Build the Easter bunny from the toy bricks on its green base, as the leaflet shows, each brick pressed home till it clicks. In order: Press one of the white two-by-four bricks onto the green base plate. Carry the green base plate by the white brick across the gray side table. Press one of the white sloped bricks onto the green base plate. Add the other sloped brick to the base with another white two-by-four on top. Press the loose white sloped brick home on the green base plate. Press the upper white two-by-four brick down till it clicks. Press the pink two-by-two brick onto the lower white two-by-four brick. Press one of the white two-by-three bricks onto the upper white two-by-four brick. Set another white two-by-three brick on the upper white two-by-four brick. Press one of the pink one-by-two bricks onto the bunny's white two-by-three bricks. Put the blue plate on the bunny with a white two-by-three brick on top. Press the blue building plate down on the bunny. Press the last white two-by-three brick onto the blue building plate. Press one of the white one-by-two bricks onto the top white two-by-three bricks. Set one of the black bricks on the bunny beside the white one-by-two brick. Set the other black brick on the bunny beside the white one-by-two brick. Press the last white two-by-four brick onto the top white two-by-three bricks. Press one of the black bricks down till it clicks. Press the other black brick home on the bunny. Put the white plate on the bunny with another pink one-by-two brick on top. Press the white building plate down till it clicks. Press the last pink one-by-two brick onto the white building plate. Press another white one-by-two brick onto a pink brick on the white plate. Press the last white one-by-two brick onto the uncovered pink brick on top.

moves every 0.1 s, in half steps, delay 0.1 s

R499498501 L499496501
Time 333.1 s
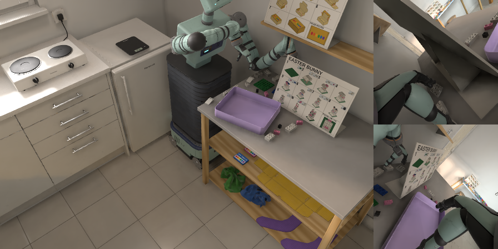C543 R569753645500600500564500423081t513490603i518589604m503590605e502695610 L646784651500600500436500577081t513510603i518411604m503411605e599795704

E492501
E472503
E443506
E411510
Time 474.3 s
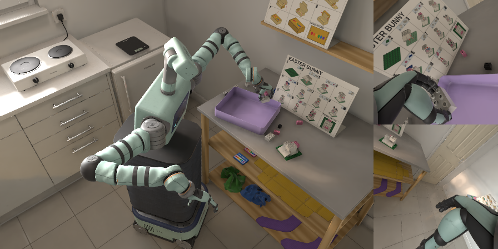C543 R503764424500600500598500481081t513490603i518589604m503590605e407717435 L597789607500600501404500471043t512491604i518436605m503435605e538718660

L493488393497502501500
L495490421
L496492452
L497496480
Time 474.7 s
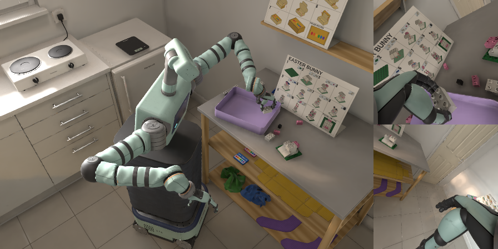C543 R503764423500600500598500481081t513490603i518589604m503590605e407718436 L595787584500600500404500472043t512491604i518436605m503435605e553718646

hold
L497498501
hold
B501500501
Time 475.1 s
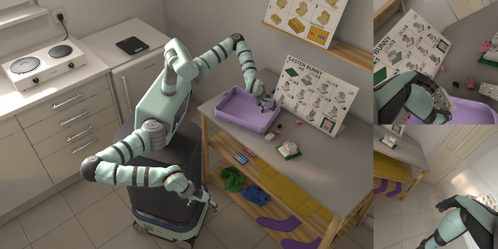C543 R503764424500600500598500481081t513490603i518589604m503590605e407718436 L595786581500600500404500472043t512491604i518436605m503435605e554718643

B506495509
B517486523
B529477537
L506500490 B538471547
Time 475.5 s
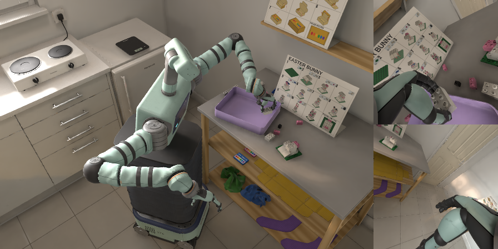C543 R509763423500600499599500484081t513490603i518589604m503590605e414718430 L595786584500600499405500469043t512491604i518436605m503435605e554718643

B542469552
B542469552
B537472547
B528478537
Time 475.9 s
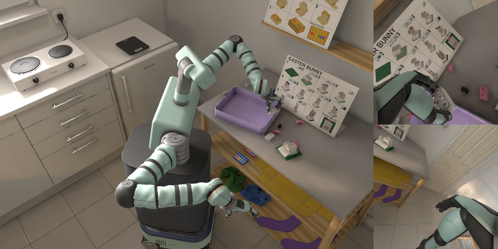C543 R543765412499600501600501500081t513490603i518589604m503590605e446718407 L604787585499600500411499455043t512491604i518436605m503435605e552718639

B517487522
hold
hold
L494496505501500498500
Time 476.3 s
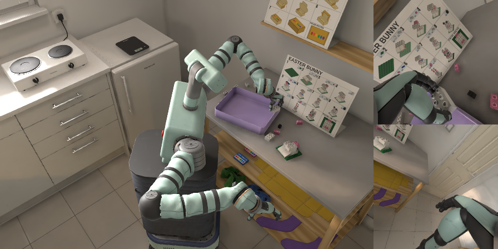C543 R558765411500600500600500507081t513490603i518589604m503590605e461718399 L606787587499600500414499448043t512491604i518436605m503435605e550717638

Lt502488499
L505500496
hold
hold
